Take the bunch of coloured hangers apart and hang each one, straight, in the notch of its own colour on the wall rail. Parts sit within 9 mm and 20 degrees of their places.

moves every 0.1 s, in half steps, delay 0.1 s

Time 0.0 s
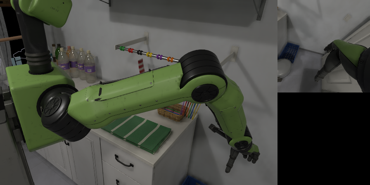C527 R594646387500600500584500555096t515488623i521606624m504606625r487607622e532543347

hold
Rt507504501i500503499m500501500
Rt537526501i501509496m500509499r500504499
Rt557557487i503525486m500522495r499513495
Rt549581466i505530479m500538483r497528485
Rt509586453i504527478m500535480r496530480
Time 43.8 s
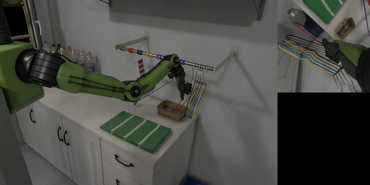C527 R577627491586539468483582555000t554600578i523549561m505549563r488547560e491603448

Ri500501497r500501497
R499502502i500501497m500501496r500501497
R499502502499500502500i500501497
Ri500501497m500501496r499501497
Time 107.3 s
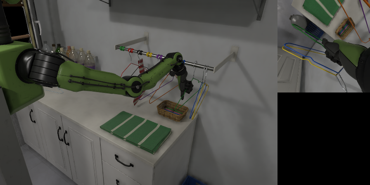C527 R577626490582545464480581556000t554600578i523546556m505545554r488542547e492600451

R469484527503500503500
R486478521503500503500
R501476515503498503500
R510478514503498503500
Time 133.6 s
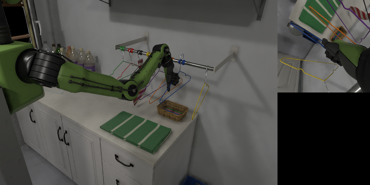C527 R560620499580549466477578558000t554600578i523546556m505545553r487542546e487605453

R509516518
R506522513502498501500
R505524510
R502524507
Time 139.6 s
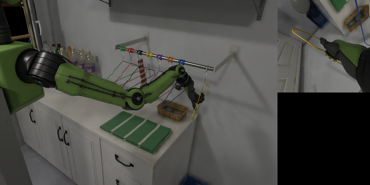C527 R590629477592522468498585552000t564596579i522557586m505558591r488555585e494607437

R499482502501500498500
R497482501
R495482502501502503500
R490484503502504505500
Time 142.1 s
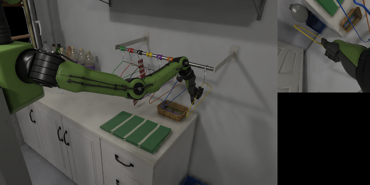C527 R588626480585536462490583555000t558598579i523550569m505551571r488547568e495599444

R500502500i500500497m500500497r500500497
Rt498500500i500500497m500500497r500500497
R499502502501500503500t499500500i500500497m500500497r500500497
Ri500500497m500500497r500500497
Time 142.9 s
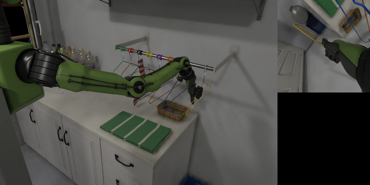C527 R589627480584538462488583555000t554600578i523550562m505550564r488547561e496597446

R501502503501500503500i501501497m500501496
R499500502r499501497
Ri500501497m500501496r499501497
R500502500i500501497
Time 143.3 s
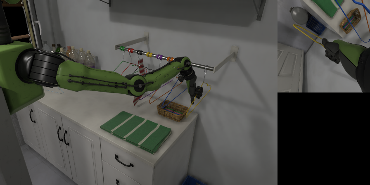C527 R589627480584539462487582555000t554600578i523549560m505549562r488547559e496596446

R500502500499500502500i500501497m500501496r500501497
Ri500501497r500501497
Ri500501497m500501496r500501497
R499502502i500501497r500501497
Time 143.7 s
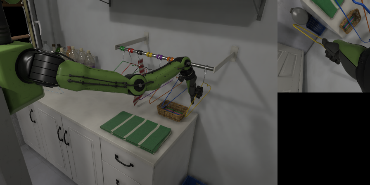C527 R589627480584540462486582555000t554600578i523548558m505547559r487546557e496595447

R499502502499500502500i500501497m500501496
Rr500501497
Rm500501497
R500502500499500502500m500501497r500501497
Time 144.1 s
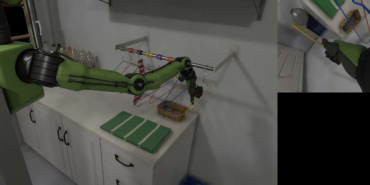C527 R589628480583540462485582555000t554600578i523547556m505546556r488545555e496595447

Rm500501497
R499500502m500502497r500501497
hold
R499500502501500503500r500501497
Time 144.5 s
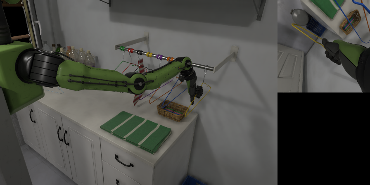C527 R589628480583541462484582555000t554600578i523546556m505545554r488544553e496594448

R499502502
Rr500501497
hold
Rr500501497
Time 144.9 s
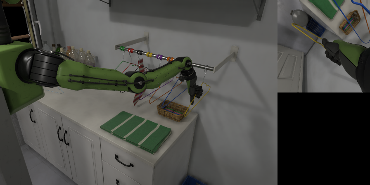C527 R589628481582542462484582555000t554600578i523546556m505545553r488543550e496593448

R498500499
R498500499499500502500r499502497
hold
R499500502r500502498
hold
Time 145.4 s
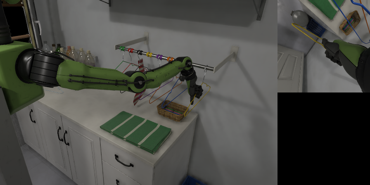C527 R589629481582543462483582555000t554600578i523546556m505545553r487542547e496593448

hold
hold
R497496501
R495490502
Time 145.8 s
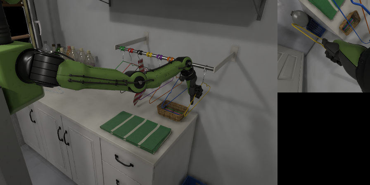C527 R589629481582543462483582555000t554600578i523546556m505545553r488542547e496593448

R490488509
R485490514502500501500
R476494519
R472498524
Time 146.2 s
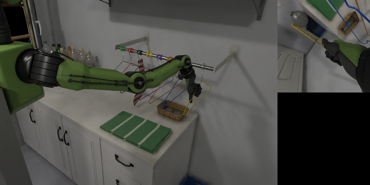C527 R587627482582543462483581555000t554600578i523546556m505545553r488542547e495593449

R465500526
R461498527501500503500
R464492525501498503500
R472482524
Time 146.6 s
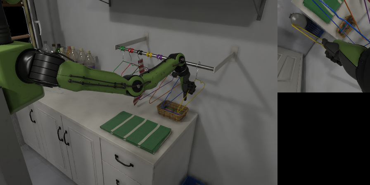C527 R580627488582544463482581556000t554600578i523546556m505545553r488542547e493598450

R488478517503498503500
R500476513
R510478514503498503500
R513484517504498506500
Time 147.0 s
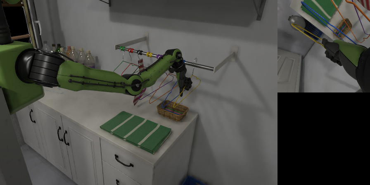C527 R576622492582546465480580557000t554600578i523546556m505545553r488542547e492597452

R514490520506496506500
R514498522504496506500
R512506521505496504500
R510514518506496502500
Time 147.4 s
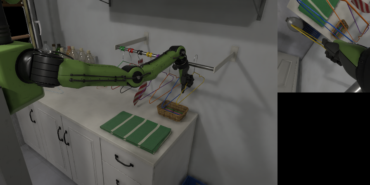C527 R579621496580551468475577559000t554600578i523546556m505545553r488542547e493588456

R511520517505496498500
R512522515506498494500
R512526513505498491500
R509530510503496491500
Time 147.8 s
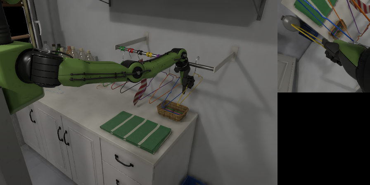C527 R582625499582551472474575561000t554600578i523546556m505545553r488542547e493585458

R505536504498494493500
R499540497494494498500
R489540488492498504500
R483538483493504508500
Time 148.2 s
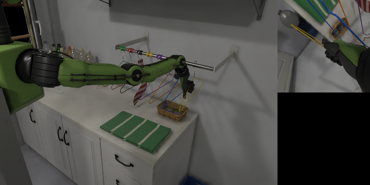C527 R583632500585547475476576560000t554600578i523546556m505545553r488542547e492588458

R483530483495506509500
R486522485495506507500
R493510491499504504500
R497502497
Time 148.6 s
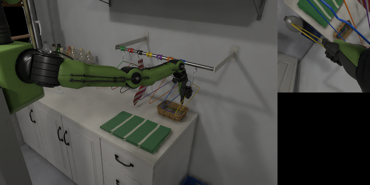C527 R580639496581550470473578557000t554600578i523546556m505545553r488542547e492591457

hold
hold
R498504493500504500500
R497508484501508498500
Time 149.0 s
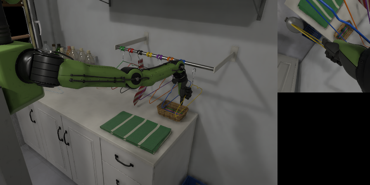C527 R579640496580551469473577557000t554600578i523546556m505545553r488542547e492592457

R495514473500514494500
R490520463501518492500
R480526448502524488500
R469528436503528486500
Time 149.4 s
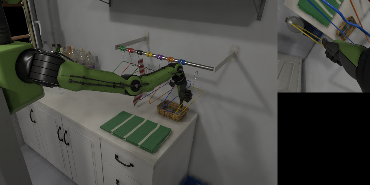C527 R578643490579548461482578560000t554600578i523546556m505545553r488542547e491600452

R455530427503528484500
R446530424503526484500
R438530421505524485500
R436530423505522487500
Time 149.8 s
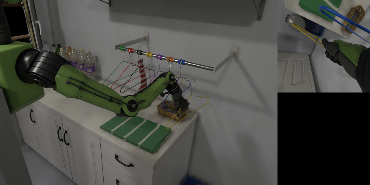C527 R569649475575541447503577564000t554600578i523546556m505545553r488542547e487618434

R430534427504518489500
R426534434506512489500
R417538448505504493500
R411540458503496499500
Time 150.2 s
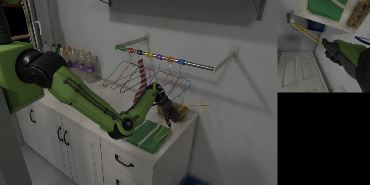C527 R554656459571536440518573566000t554600578i523546556m505545553r488542547e483627412

R405542475503488503500
R402540489502482507500
R399536503500478511500
R399530516502474513500
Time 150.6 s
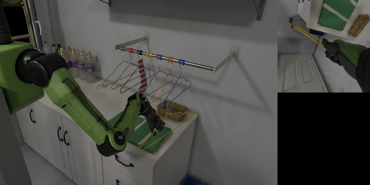C527 R533665453575539447512572569000t554600578i523546556m505545553r488542547e475632395

R401520533503472516500
R406510550503470516500
R412504563503470516500
R420500572505472517500
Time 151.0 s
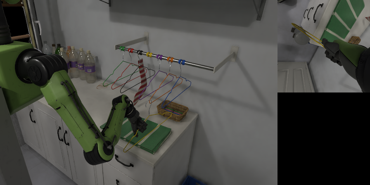C527 R513670460580548464489571570000t554600578i523546556m505545553r488542547e463639393

R430496579505474515500
R443490586505476515500
R465482594504482512500
R488474600502486511500
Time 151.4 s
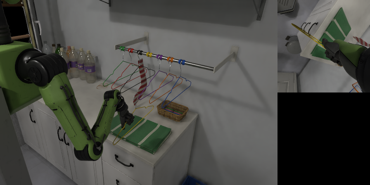C527 R498669477580557482468566568000t554600578i523546556m505545553r488542547e451647406

R509468601501492509500
R525464598500496506500
R537462593500498506500
R542460591501500504500
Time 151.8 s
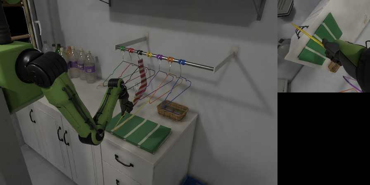C527 R499663498577563487459563566000t554600578i523546556m505545553r488542547e451645430

R543460589501500504500
R543460589500500506500
R544462585
R542464580501500504500
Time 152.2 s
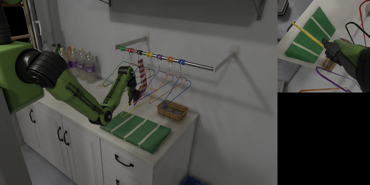C527 R508654517574565486457562565000t554600578i523546556m505545553r488542547e458634451

R539464575502502505500
R535466569
R527470556503500503500
R518476545
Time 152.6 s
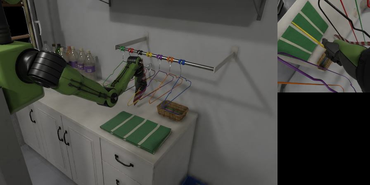C527 R518647534572568486456561566000t554600578i523546556m505545553r488542547e463619467

R512482532501500503500
R507486522
R502492511
hold
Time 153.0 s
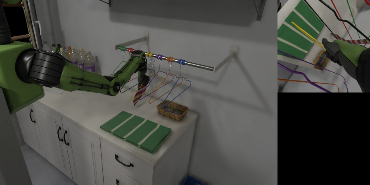C527 R521643541570570486454559566000t554600578i523546556m505545553r488542547e466609474

hold
hold
R501490504501498498500
R504480508501496498500
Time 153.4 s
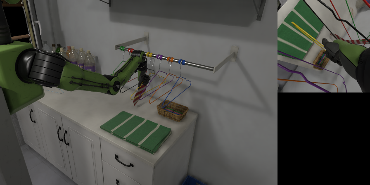C527 R521642541570570486454559566000t554600578i523546556m505545553r488542547e465609474

R507470511501494496500
R508462513501492496500
R507458511
R504458506501498498500
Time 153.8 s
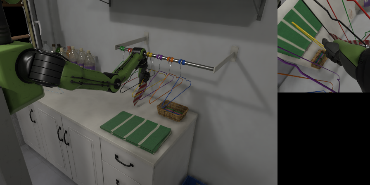C527 R522636544572568490453560565000t554600578i523546556m505545553r488542547e466605475

R502462501
R501464498
R498468495
R494472492
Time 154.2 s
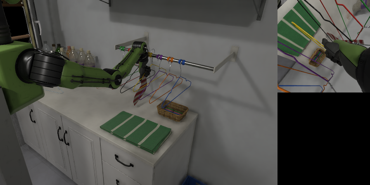C527 R523628544573568491452560565000t554600578i523546556m505545553r488542547e467602477

R492478487
R489486483
R488494481
R486502480
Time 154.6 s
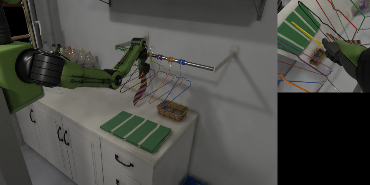C527 R521623542573568491453560565000t554600578i523546556m505545553r488542547e467603476

R487510483500502500500
R488518485
R492522487498500499500
R493524489
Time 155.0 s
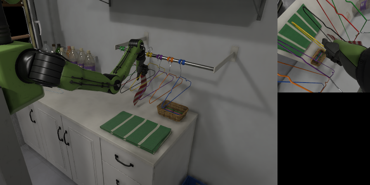C527 R519625538573567490453560565000t554600578i523546556m505545553r488542547e466608474

R498526495
R498526499
R498520499
R497514501
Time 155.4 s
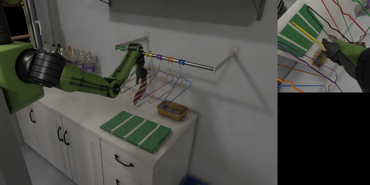C527 R518630537573567490453561564000t554600578i523546556m505545553r488542547e465612472

R499508502
hold
hold
hold
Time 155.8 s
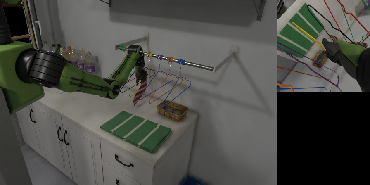C527 R518633537573567490453561564000t554600578i523546556m505545553r488542547e465613471

R499494497499502502500i500500501m500500501r500499502
R498492495497504503500t504498501i499500520m500499522r500497522
R498490493t508497501i499518542m500517547r500511545
R498488495t508497501i500532543m500540552r499537553
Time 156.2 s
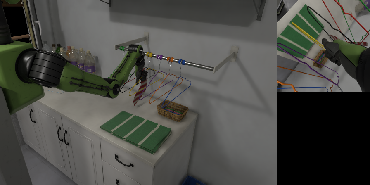C527 R517632536572568488453561564000t556599578i522544568m505542567r488538560e465612472

R496486494503500497500t506497501r498538535
R493486495508498494500i501516508m500524511r499524511
R485482499513498494500i501508502m500508502r500510502
R478476503515498493500r500504501
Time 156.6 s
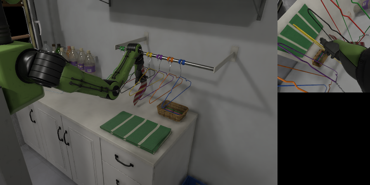C527 R516629535574566491455560566000t564596579i523576604m505582611r487575604e465613471

R472476501518498491500
R471476498518496491500
R474472489518496490500
R476468477521498488500
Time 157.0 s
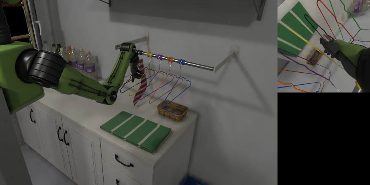C527 R510623536578562501457553573000t564595580i523580605m505584611r487578606e462619468

R478466467522500486500
R477468462520500486500
R476478460517498489500
R472486459514498490500
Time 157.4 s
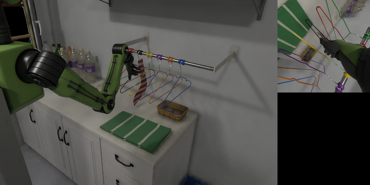C527 R505616529584553512460545580000t564595580i523580605m505584611r487578606e459627461

R463486447517496487500
R453484433520494486500
R446482424520494486500
R448482425522494486500
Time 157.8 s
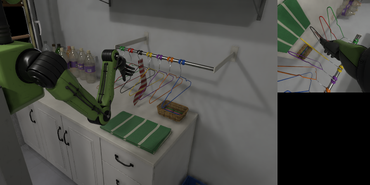C527 R496612517588543521461537584000t564595580i523580605m505584611r487578606e455636450

R459486441517494487500
R472490459512496491500
R486494480506498496500
R498498495503500499500
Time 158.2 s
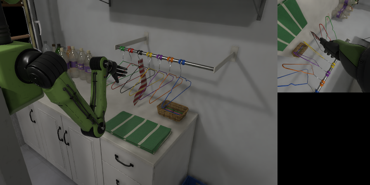C527 R488609506590533529461530587000t564595580i523580605m505584611r487578606e451644437

hold
hold
R500500500
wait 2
R502502501
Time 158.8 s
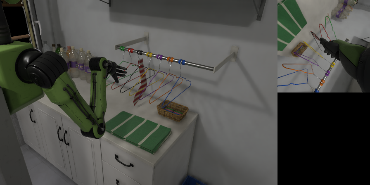C527 R488608505590532529461530587000t564595580i523580605m505584611r487578606e451644436

hold
R500500500
hold
hold
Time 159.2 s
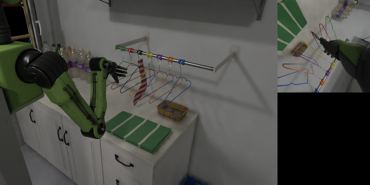C527 R488609506590532529461530587000t564595580i523580605m505584611r487578606e451644435

hold
hold
hold
hold
